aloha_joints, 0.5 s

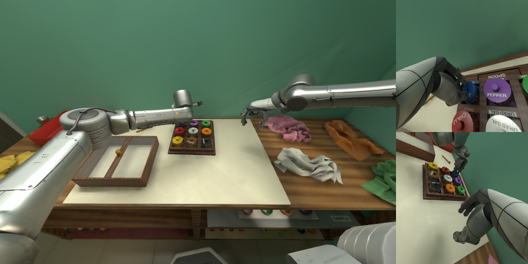R joints 96 93 -104 124 92 -33 10, 581 -341 171, 0 0 -100, 77 64 0, 50, tips 13 17 134, 26 84 135, 7 84 135, -11 44 71. L joints 82 23 -83 77 44 -78 96, 785 -15 87, 6 1 -100, -96 -29 -6, 9, tips 17 -39 133, 26 -66 136, 6 -61 134, -11 -47 60. Torso joints 659. Base. Camera 139 -16 564, 74 -12 -67, -16 -99 0
[1.423, 0.397, -1.449, 1.347, 0.776, -1.366, 1.679, 0.08, 0.017, -0.039, 0.133, 0.026, -0.066, 0.136, 0.006, -0.061, 0.134, -0.011, -0.047, 0.060, 1.679, 1.622, -1.821, 2.168, 1.608, -0.575, 0.170, 0.48, 0.013, 0.017, 0.134, 0.026, 0.084, 0.135, 0.007, 0.084, 0.135, -0.011, 0.044, 0.071, 0.659, 0.000, 0.000, 0.000]

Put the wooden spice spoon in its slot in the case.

[1.461, 0.415, -1.440, 1.369, 0.810, -1.390, 1.671, 0.24, 0.016, -0.031, 0.134, 0.026, -0.072, 0.136, 0.006, -0.071, 0.135, -0.011, -0.045, 0.069, 1.674, 1.621, -1.824, 2.170, 1.598, -0.569, 0.175, 0.49, 0.013, 0.018, 0.134, 0.025, 0.084, 0.135, 0.007, 0.084, 0.135, -0.011, 0.044, 0.071, 0.662, 0.000, 0.000, 0.000]
